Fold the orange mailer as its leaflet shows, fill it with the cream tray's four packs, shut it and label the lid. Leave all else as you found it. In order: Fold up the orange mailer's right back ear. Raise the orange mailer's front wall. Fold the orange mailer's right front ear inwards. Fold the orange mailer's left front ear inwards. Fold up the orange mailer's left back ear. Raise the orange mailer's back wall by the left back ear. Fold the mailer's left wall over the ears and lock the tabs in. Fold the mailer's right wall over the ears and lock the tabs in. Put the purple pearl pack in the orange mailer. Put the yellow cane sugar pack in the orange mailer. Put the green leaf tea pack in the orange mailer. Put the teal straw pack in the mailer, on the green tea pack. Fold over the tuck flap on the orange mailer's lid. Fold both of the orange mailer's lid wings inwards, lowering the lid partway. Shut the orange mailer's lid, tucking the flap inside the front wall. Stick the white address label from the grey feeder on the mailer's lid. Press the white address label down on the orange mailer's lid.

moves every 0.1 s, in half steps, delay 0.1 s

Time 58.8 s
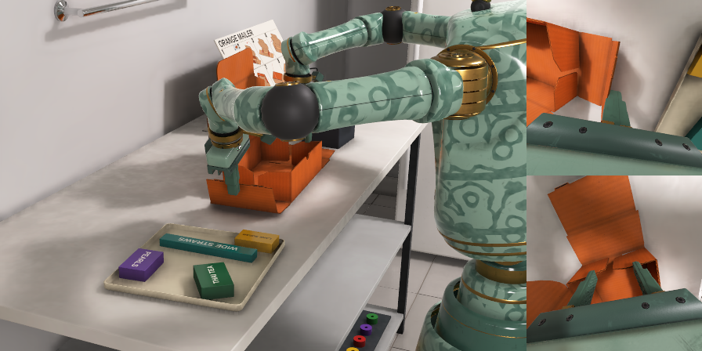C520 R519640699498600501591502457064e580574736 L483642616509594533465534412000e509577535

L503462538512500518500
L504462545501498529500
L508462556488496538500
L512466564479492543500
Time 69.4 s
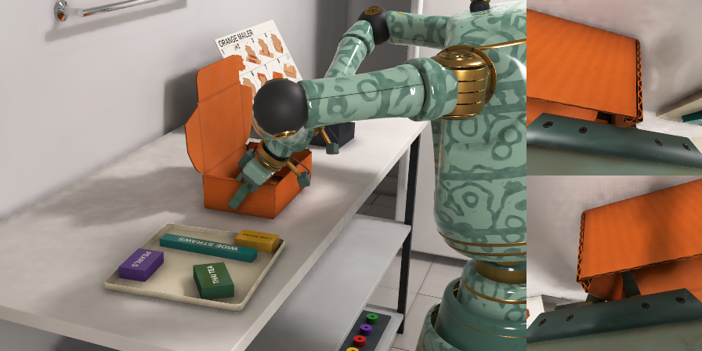C520 R505650677445581522463500407025e567572721 L483652622447582520464500407010e505578545

R502500510
hold
R500506504
R500518504500500500497e499506497
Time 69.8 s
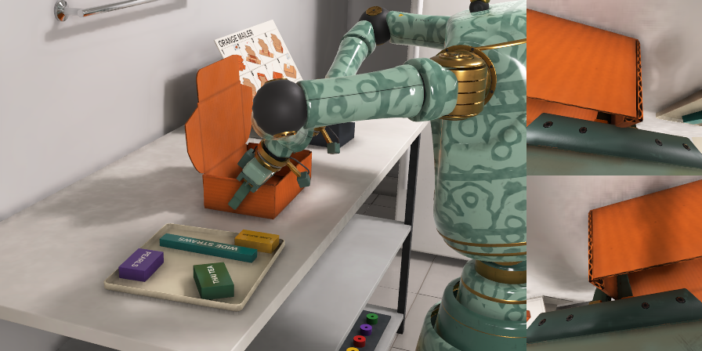C520 R506650679445581521464500407010e568572723 L483652622447582520464500407010e505578545

R499528506
R499538506
R499536506
R499538506
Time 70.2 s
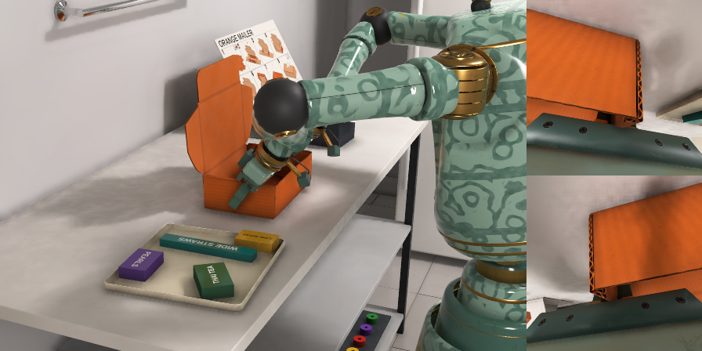C520 R506652679445581522463500407010e568573722 L483652622447582520464500407010e505578545

hold
R499532508
hold
hold
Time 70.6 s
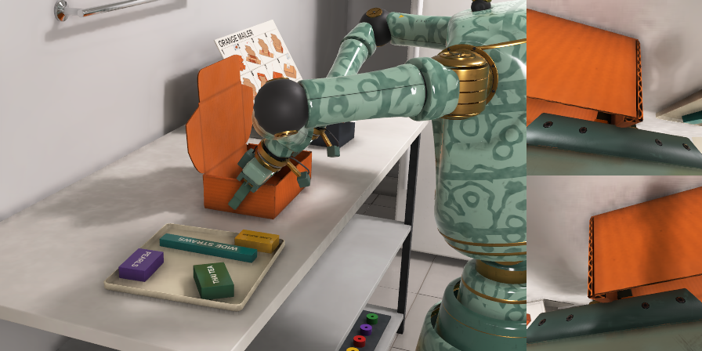C520 R507653679447582521463500407010e568573722 L483652622447582520464500407010e505578545

R496514505502498505496 L498508499502500505492
R495500502 L498498499
R495494502 L498492499
R495490502 L500488500
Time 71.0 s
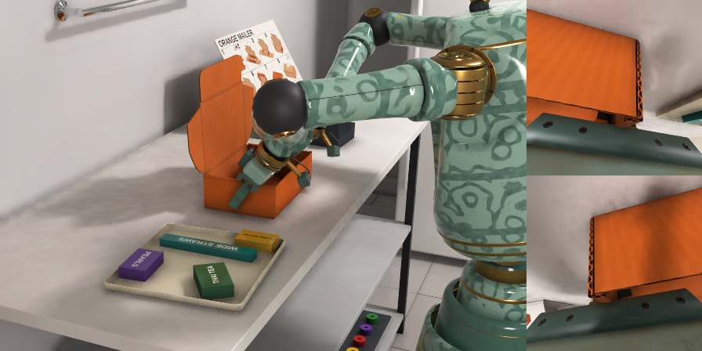C520 R507653679447582521463501407009e568573722 L483652622447582520464500407009e505578545

R499484502 L502484501
R501476503 L502478501
R501474503 L502474501
R500476500 L503476499
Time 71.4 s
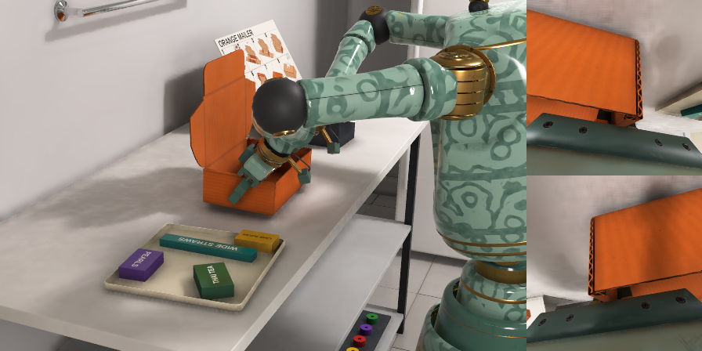C520 R506650679445581522464501407009e568571723 L482649622445581521465500406009e505576544

R499484502 L500486500
L500496500
hold
hold
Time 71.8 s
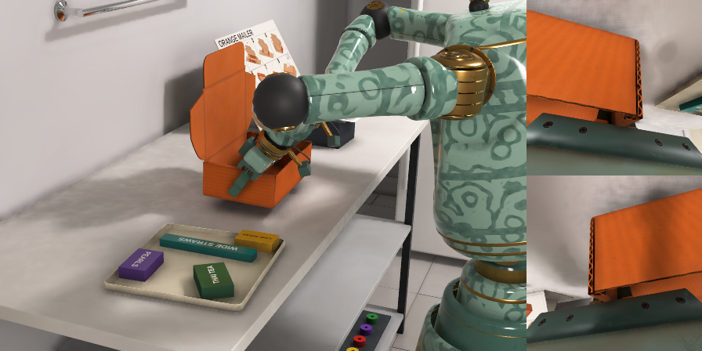C520 R506646679445581522464501407009e569569723 L482645622445581521465500406009e505575543

B499502498
B494510493
B489521486
B484530480
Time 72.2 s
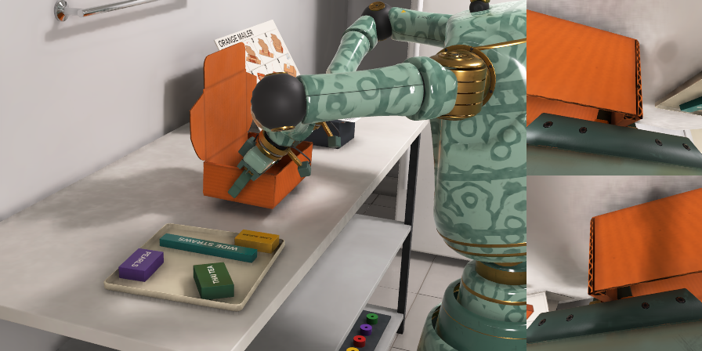C520 R507646678446581522463500407009e570569722 L483645621445581521463500407009e505575543

B481535476
B480537474
B481536475
B483531479
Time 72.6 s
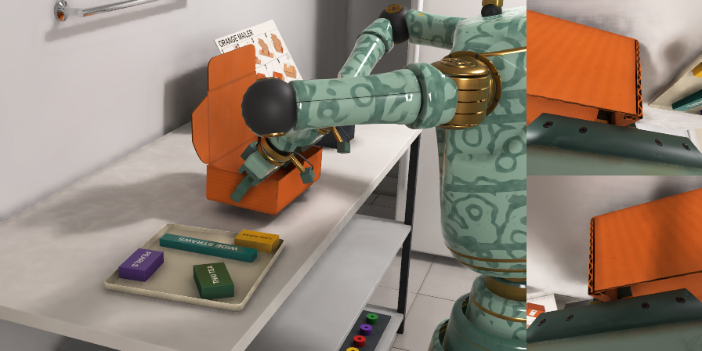C520 R513646669447581526456501410009e578569709 L484645614447581525457500410009e501575535

B488522485
B494511492
hold
hold
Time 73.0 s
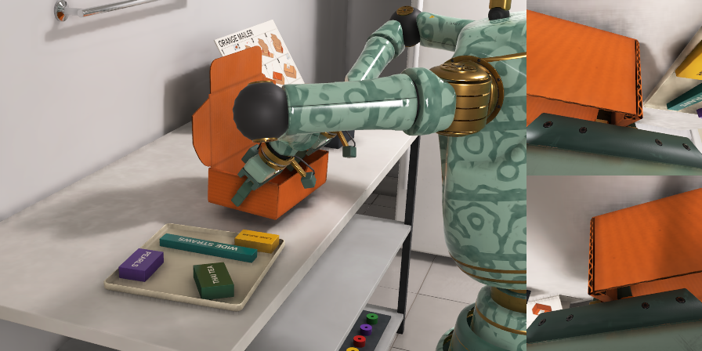C520 R516646664448581529452501412009e583569700 L485645610448581528453500412009e498575530

hold
hold
R523498518500502500500 L517498521500502500500
R543500541500506500500 L535500546500506500500
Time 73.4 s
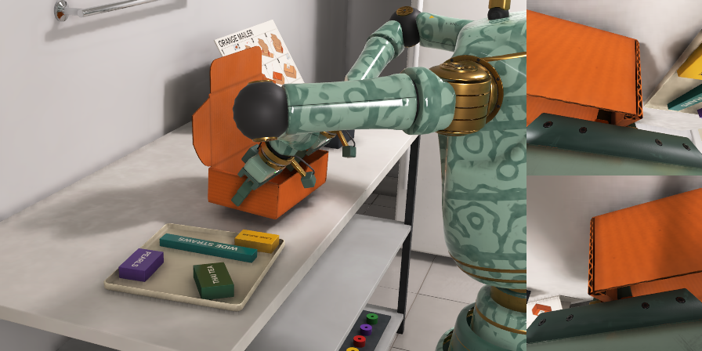C520 R516646665448581529452501412009e583569700 L485645611448581527453500412009e498575530

R552500551500506500500 L541500557500506500500
R550502550500506500500 L542502555500506500500
R548512545500506500500 L540510550500508500500
R543522541500506500500e536508527 L535520546e500512556
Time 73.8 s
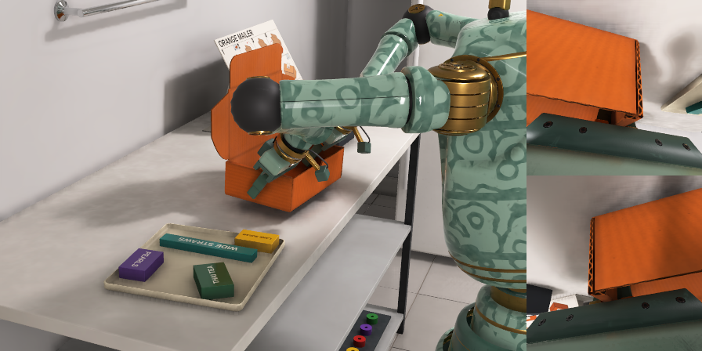C520 R527647675450581531449500414009e592568709 L494646622449581529450500414009e497576542

R529526528 L523524532e501512538
R514520513 L512520514503504499500e502512516
R504512502501502498500 L504512502e501508503
R500504500500502500523 L503502499502502501523e500506496
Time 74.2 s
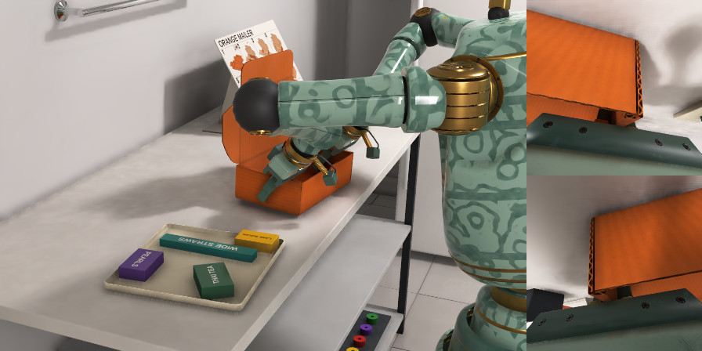C520 R532652680450581532447500415009e598571713 L498651628450581530448500415009e497579551

Le500502496
hold
hold
R501498498
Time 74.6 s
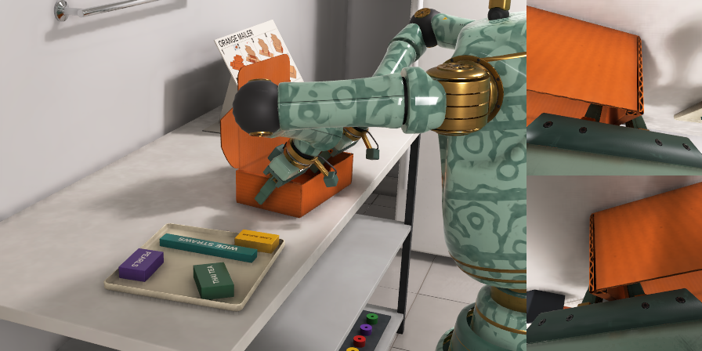C520 R532652680450581532446500416032e598571713 L498650628450581531447500415032e497579551

hold
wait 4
R501496498 L502498496
hold
hold
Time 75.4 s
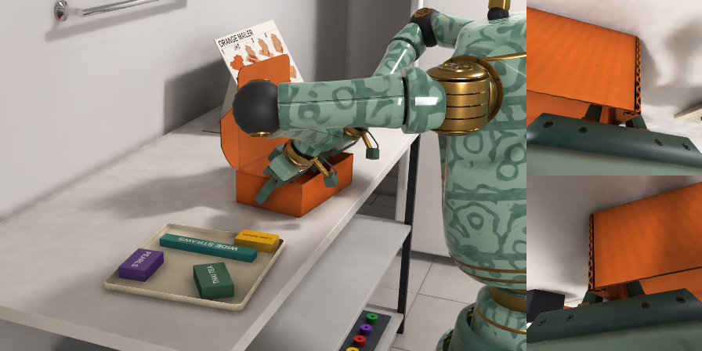C520 R532651680450581532446500416032e598571712 L498650628450581531447500415032e497579550

hold
L502498501
Le502524490
Le505552478
Le508562475
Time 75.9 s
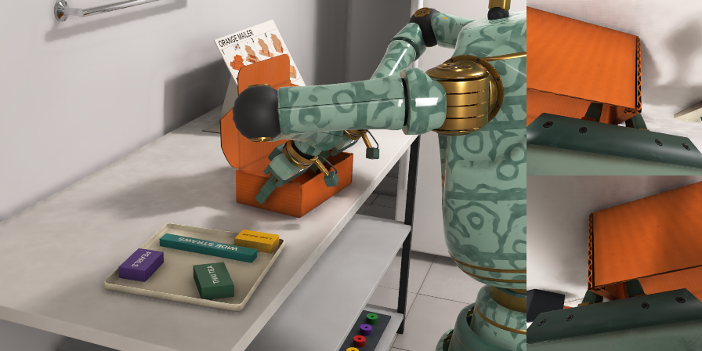C520 R532651680450581532446500416032e597571712 L498650628450581531447500415032e497581549

Le512562477
L500498500e515562480
Le518560484
hold
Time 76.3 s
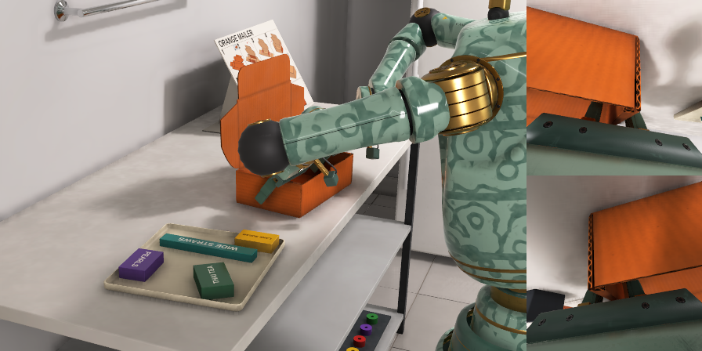C520 R532651680451581532446500416032e598571712 L498650628450581531447500415032e499594545

Le506514496
L500498500
hold
hold
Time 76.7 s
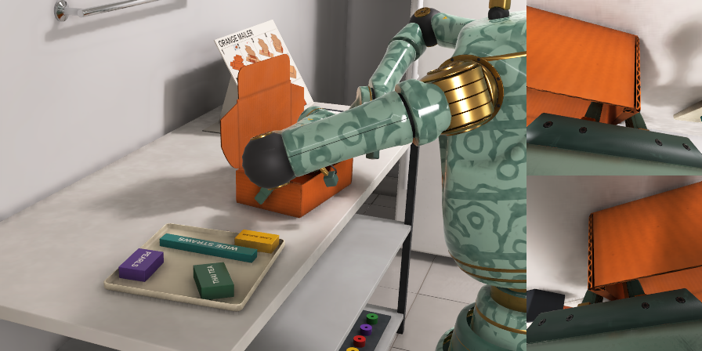C520 R532651680451581532446500416032e598571712 L498650628450581531447500415032e501599543

R509458493 L509460493
R522418490500498500500 L516420487500500500506
R534404497501496498500 L513406475499498497500
R545414513500492496507 L501418463496496494526
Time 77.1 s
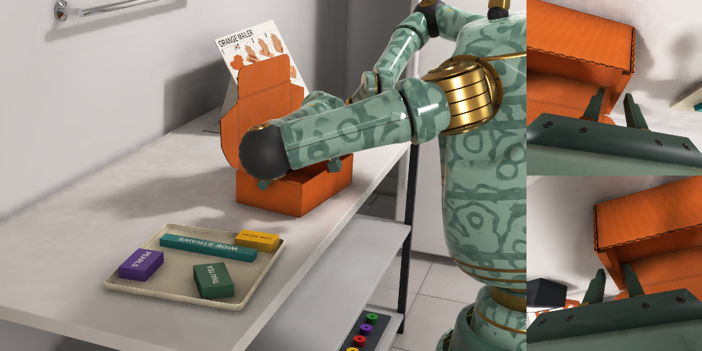C520 R535640678450581531447500415032e600565713 L500639626450581531447500415038e500595543

R564442543498482490500e606460542 L468450438494492489500
R583468571495474487505e653488553 L438478417492490483519
R592480584493472486500e677510544 L426492405490488483500
R588482579493472486500e667520522 L424498404490488483511
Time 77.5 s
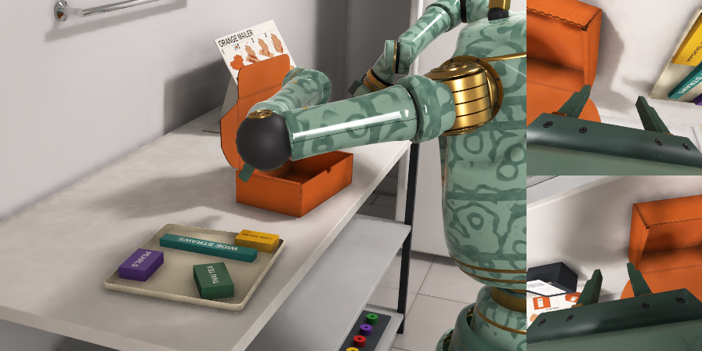C520 R550629689453585522460501408045e622557721 L491630611457587525452501412081e499587530

R556488548495482491500 L425500402490488483500
L425506400492490483505
R501502503 L423510401494490484500
L425510402493490486500
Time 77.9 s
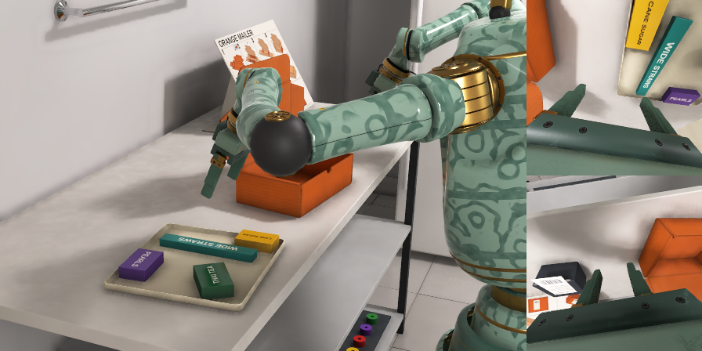C520 R559628697455588514470500405045e645560724 L474631590467593516460501409097e504582512

L431510403492492488500
R503498499 L431512403494492489500
L427514401495492487500
L429516402495492487500
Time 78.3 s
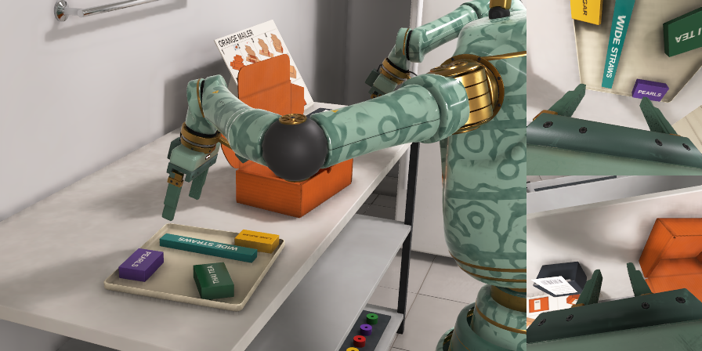C520 R560628697455588514470500405045e645560724 L458634569476596510466501406097e509581503

L436526411496492489500
L446536424495492491500
L467526455
L490510487
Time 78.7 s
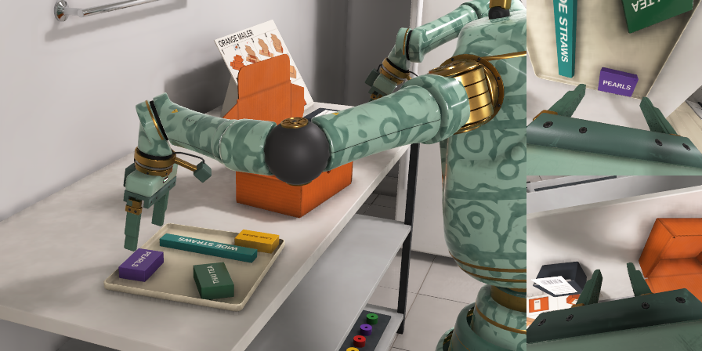C520 R560628697455588514470500405045e645560724 L445640551484599506471501404097e510582502

L502500501
L502498501
L500502500
L501524503
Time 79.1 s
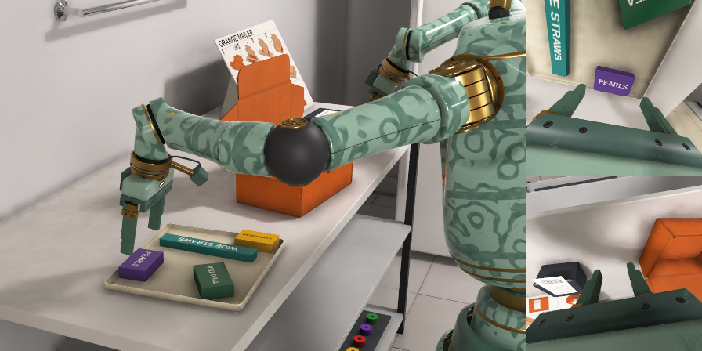C520 R560628697455588514470500405045e645560724 L445640550483598505471500404097e510582502

L501546503
L502548501
L502538501
L502532501
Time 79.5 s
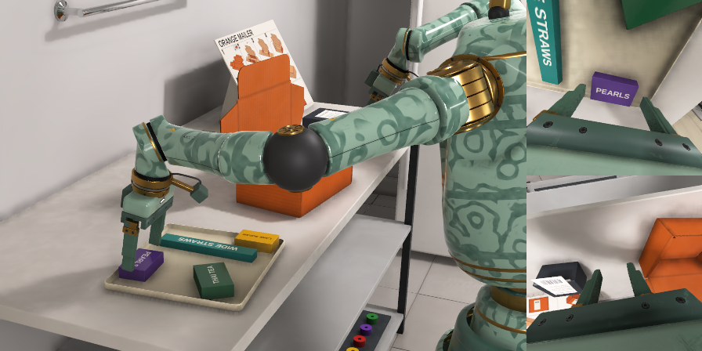C520 R560628697455588514470500405045e645560724 L445649551483598505471500404097e510585503

L502530501
L500516500
L501504498500498500500
hold
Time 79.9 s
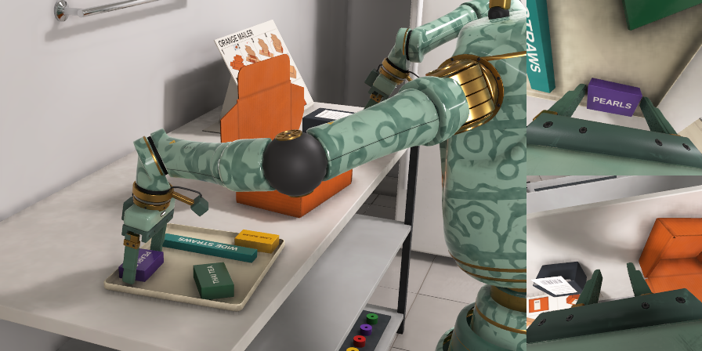C520 R560628697455588514470500405045e645560724 L445654551483598505471500404097e510587504

L501498498500500500495
hold
L500500500500500500495
hold
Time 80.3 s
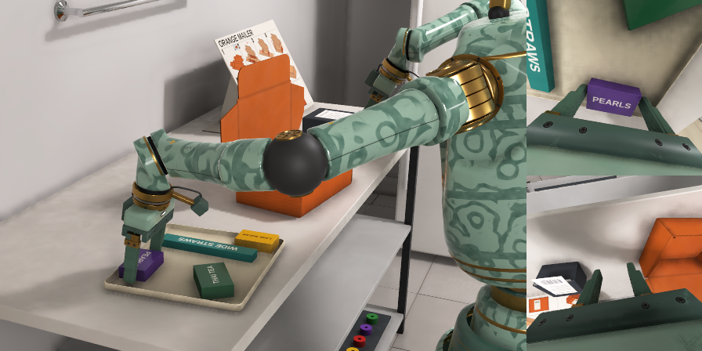C520 R560628697455588514470500405045e645560724 L445654551483598505471500404087e510587504

L502498501500500500495
hold
L501498498500500500495
hold
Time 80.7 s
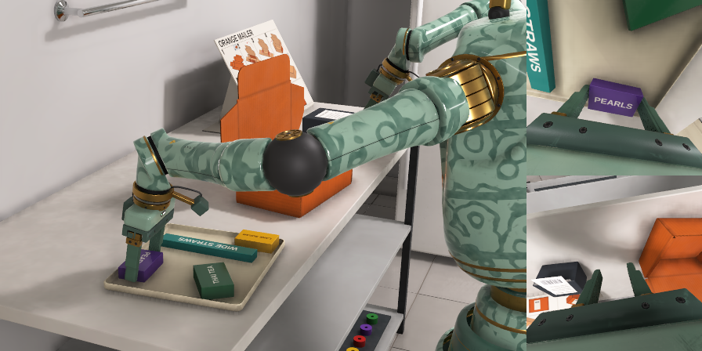C520 R560628697455588514470500405045e645560724 L445654551483598505471500404080e510587504

L500500500500500500495
hold
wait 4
L501462498e499480493
L504424502
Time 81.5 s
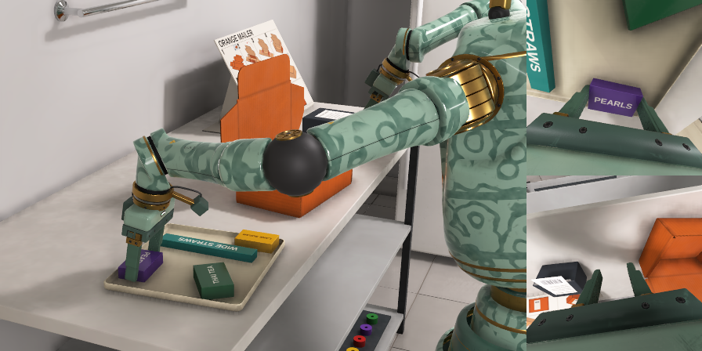C520 R560628697455588514470500405045e645560724 L445654551484599505471500404079e510587504

L514410517500506500500
L530418537500514500500
L551446563500524500500
L569472588500532500500
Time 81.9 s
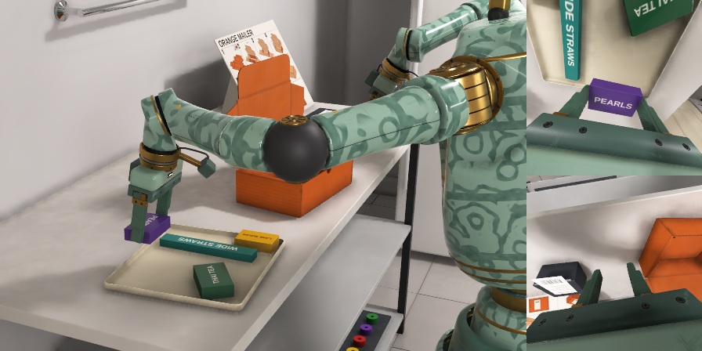C520 R560627697455588514470500405045e645561724 L449636556483598506465500406079e510581502

L579486600500534500500
L581492600501536498500
L581494600501536498500
L579492600500536500500
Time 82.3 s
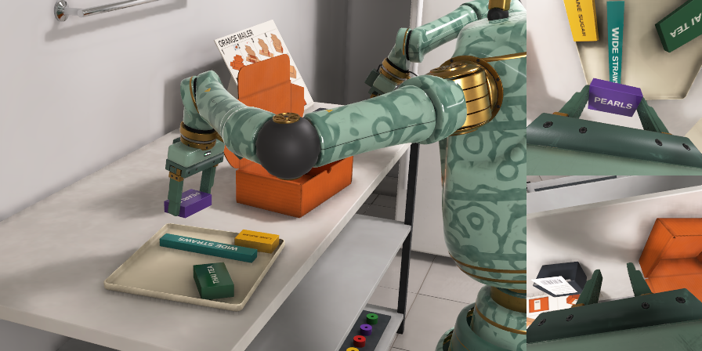C520 R560628697455588514470500405045e645561724 L466634577486598510442500419079e507581506

L579490600500538500500
L580492602501538498500
L578494601501538498500
L577494599500540500500
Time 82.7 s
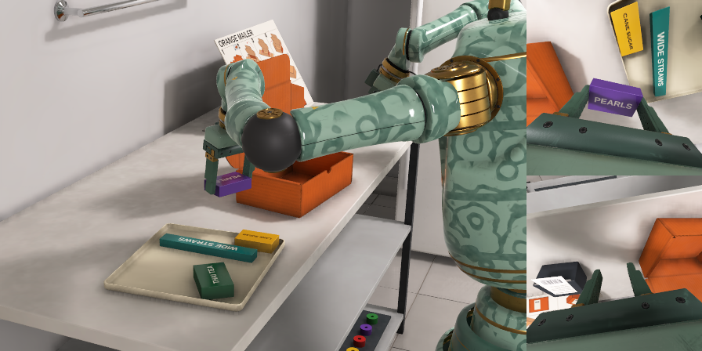C520 R560628697455588514470500405045e645561724 L483632599489599513422500438079e502583519

L577492599502542501500
L576492601502544501500
L576496602500546500500
L573498603501548498500
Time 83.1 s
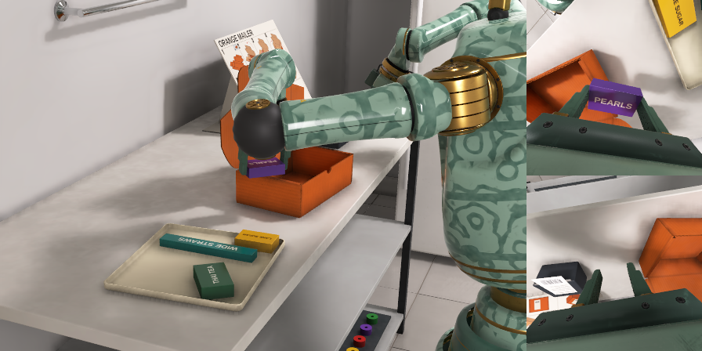C520 R560627697455588514470500405045e645561724 L500631621494599516406499466079e498585538

L570498604503554499500
L568498604502558501500
L567500603502562501500
L564502604502564501500
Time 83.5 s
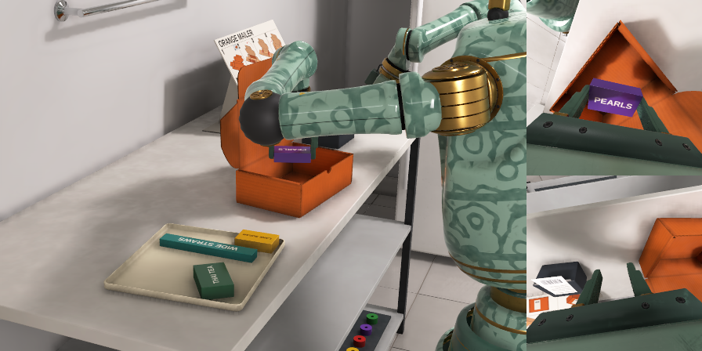C520 R560628697455588514470500405045e645561724 L515631644501599517400500507079e499586562

L562502603502566501500
L556502596502562501500
L536502559503538499500
L514500519
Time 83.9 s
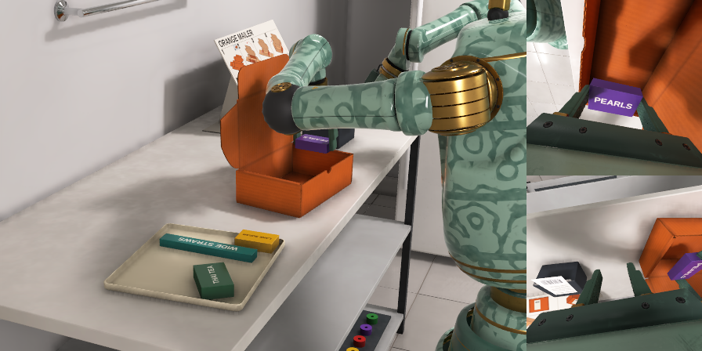C520 R560628697455588514470500405045e645561724 L529632665509599514414501551079e509589585

L498498499502502501500
hold
hold
L500536500
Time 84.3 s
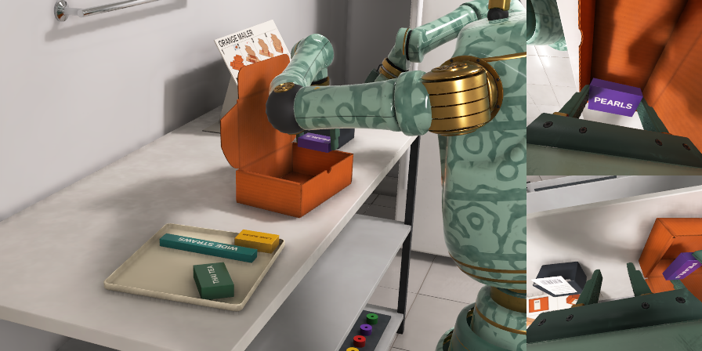C520 R560628697455588514470500405045e645561724 L529632665509599515415500553079e511589587

L500570500
L500584500
L500578500
L501560498
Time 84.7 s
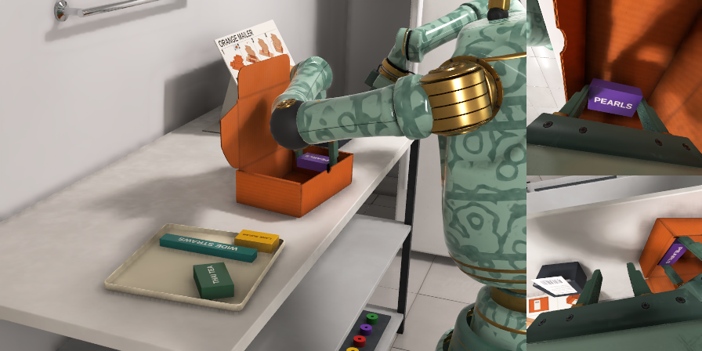C520 R560628697455588514470500405045e645561724 L529647666509599514415500553079e513597587

L501538498
L501518498
L500504500502500501510
L500500500500500500508
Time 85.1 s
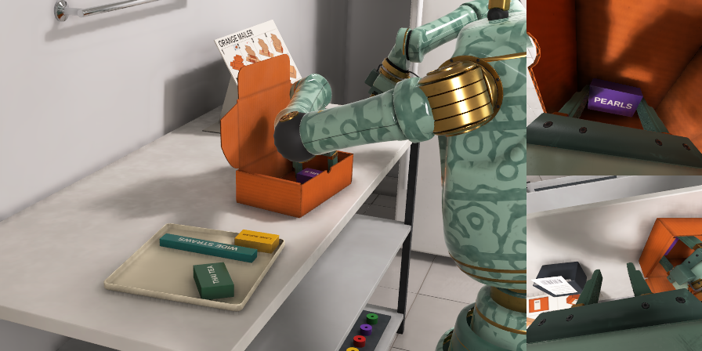C520 R560628697455588514470500405045e645561724 L529654665509599515415500553080e515602586

hold
hold
L501498498
hold
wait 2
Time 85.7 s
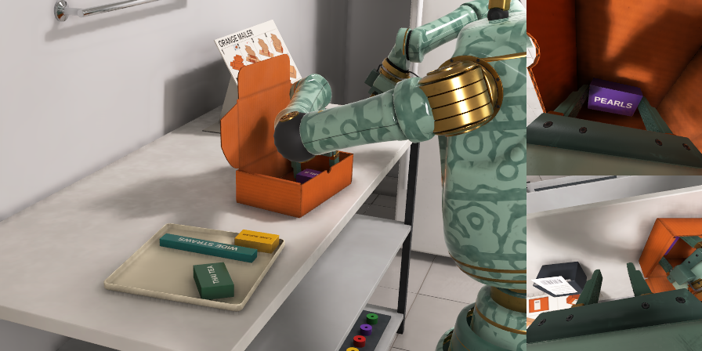C520 R560628697455588514470500405045e645561724 L529654665509599514416500553087e515602586

L500458500
L501416498
L501398494
L496406483500498500500
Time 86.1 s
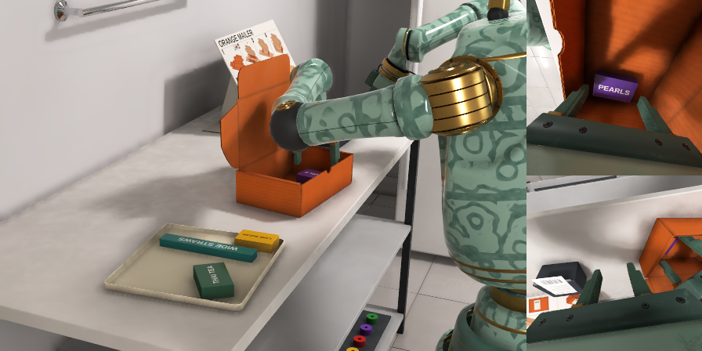C520 R560628697455588514470500405045e645561724 L529643665509599515415500553087e513597586

L480436446497496501500e466464457
L464466406495494502500e455482422
L457486383493492501500e456488400
L457494379492492503500e462488392
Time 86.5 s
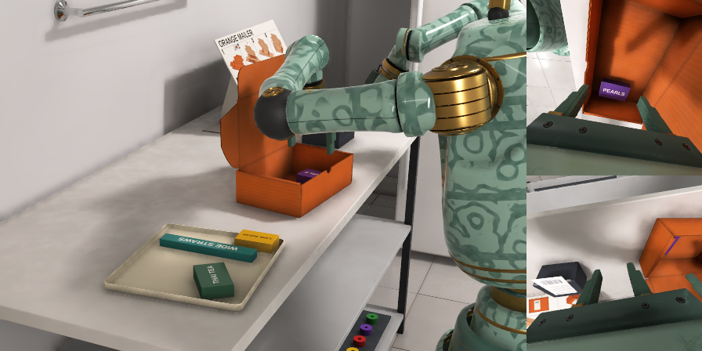C520 R560628697455588514470500405045e645561724 L523631651507599513413500550087e505589577

L457498379492492503500e471490391
L457502379492492503500
L455504378492492503500
L455506378492492503500
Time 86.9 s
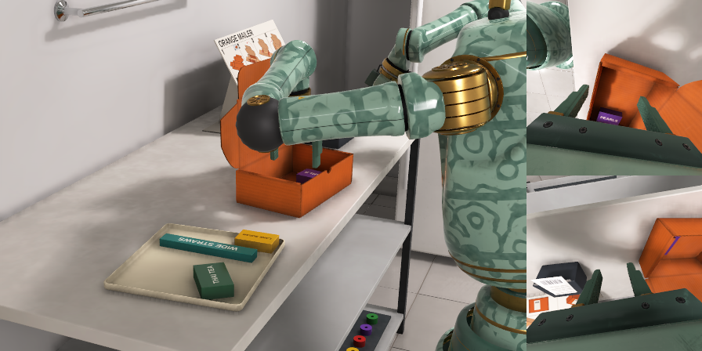C520 R560628697455588514470500405045e645560724 L513630626504599510411499545087e498587554

L457510379491492500500
L457512379491492500500
L457516379492492503500
L458520380492492503500
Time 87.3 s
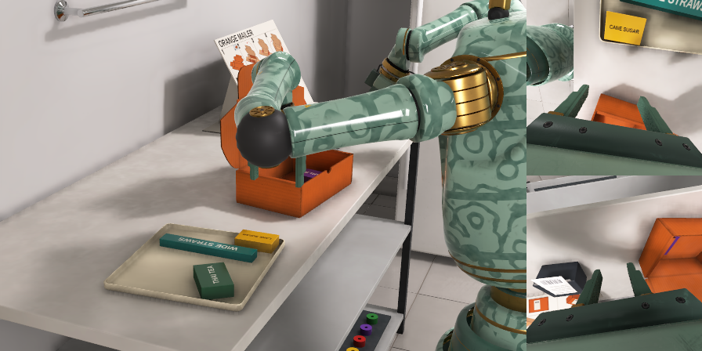C520 R560628697455588514470500405045e645560724 L504632600502600505408500539087e499585529

L462532392492492503500
L467542410493494501500
L480530446
L493510480
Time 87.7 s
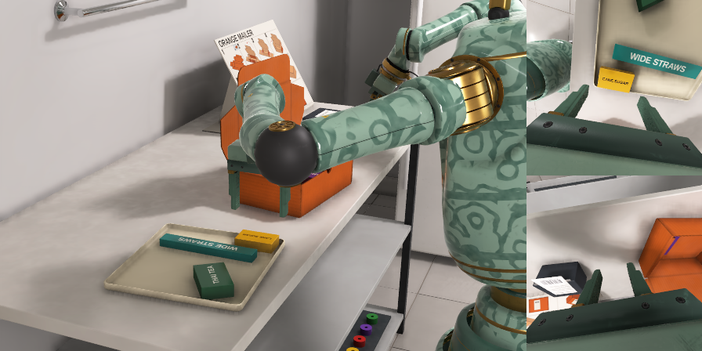C520 R560628697455588514470500405045e645560724 L496639579500600500406500535087e506585509

hold
hold
L499524502499498502497
L498546504500496500500
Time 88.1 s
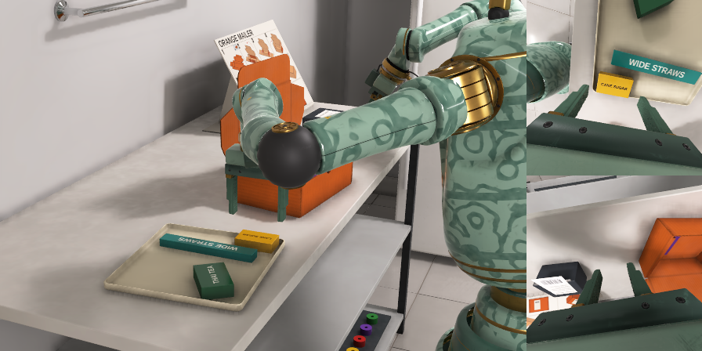C520 R560628697455588514470500405045e645560724 L495640578500600500406500534087e508585507

L498546504
L499536502
L502532501
L503530499502500501495
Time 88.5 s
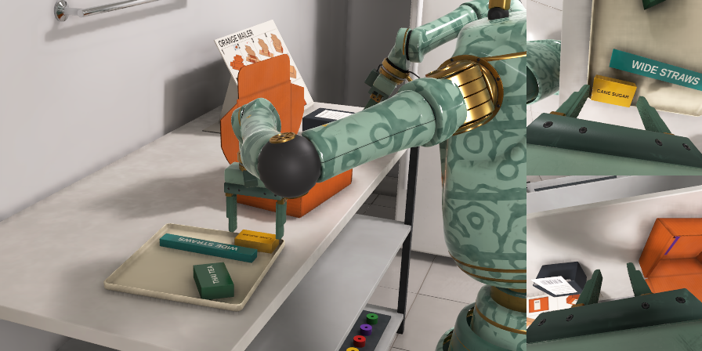C520 R560628697455588514470500405045e645560724 L495650578501600500406501533084e508589508

L503518499
L503504497499500502495
hold
L501502498500500500495
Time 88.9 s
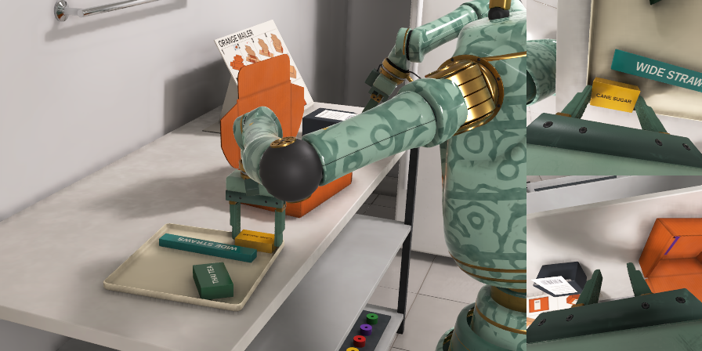C520 R560628697455588514470500405045e645560724 L496653578500600500406500533075e508591508

hold
hold
L501464498
L502428501
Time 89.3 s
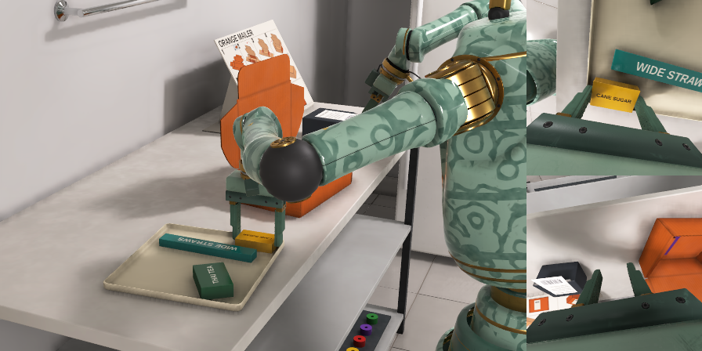C520 R560628697455588514470500405045e645560724 L496652578501600500406501533074e508591508

L505410518500502500500
L510414537500504500500
L517438573500508500500
L524462602500512500500
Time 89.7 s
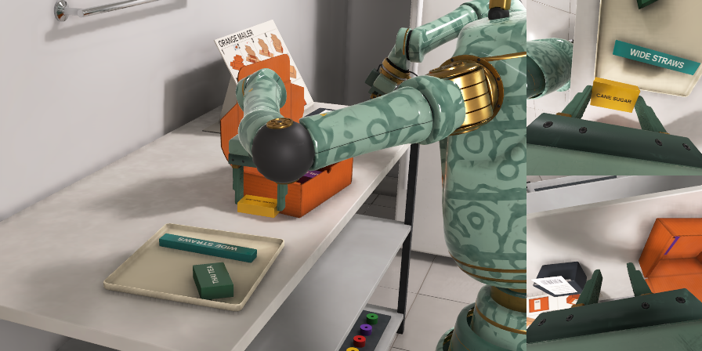C520 R560627697455588514470500405045e645560724 L497634584500600501406500535074e505584510

L526478616500514500500
L527484619500514500500e473506623
L529492619500514500500
L529500619502514501500
